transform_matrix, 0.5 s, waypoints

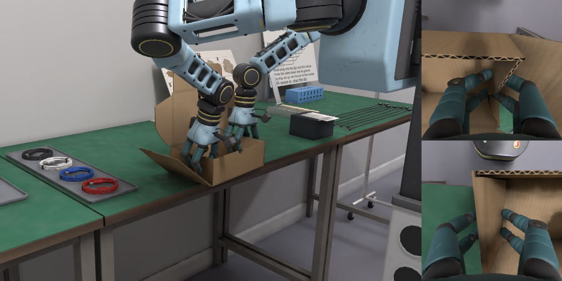R 471 -86 32, 0 6 -100, -7 100 6, 32, tips 19 -25 130, 19 23 130, -19 22 129, -19 -24 130. L 456 108 32, 27 1 -96, -8 100 -2, 0, tips 18 8 128, 19 -5 128, -19 -8 128, -19 5 127. Base. Camera -353 907 426, 66 -70 -27, -72 -69 3
right matrix: -0.998 -0.070 0.000 0.471 -0.070 0.996 0.061 -0.086 -0.004 0.061 -0.998 0.032; gripper: 0.032; thumb: 0.019 -0.025 0.130; index: 0.019 0.023 0.130; middle: -0.019 0.022 0.129; ring: -0.019 -0.024 0.130
left matrix: -0.960 -0.085 0.265 0.456 -0.086 0.996 0.006 0.108 -0.265 -0.017 -0.964 0.032; gripper: 0.000; thumb: 0.018 0.008 0.128; index: 0.019 -0.005 0.128; middle: -0.019 -0.008 0.128; ring: -0.019 0.005 0.127
base: 0.000 0.000 0.000

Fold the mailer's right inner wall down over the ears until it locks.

right matrix: -0.998 -0.068 -0.005 0.471 -0.068 0.996 0.052 -0.086 0.001 0.053 -0.999 0.030; gripper: 0.027; thumb: 0.019 -0.022 0.130; index: 0.019 0.022 0.130; middle: -0.019 0.021 0.130; ring: -0.019 -0.020 0.130
left matrix: -0.961 -0.086 0.262 0.455 -0.086 0.996 0.010 0.108 -0.262 -0.013 -0.965 0.029; thumb: 0.019 -0.009 0.119; index: 0.020 0.020 0.112; middle: -0.019 0.020 0.109; ring: -0.019 -0.021 0.109
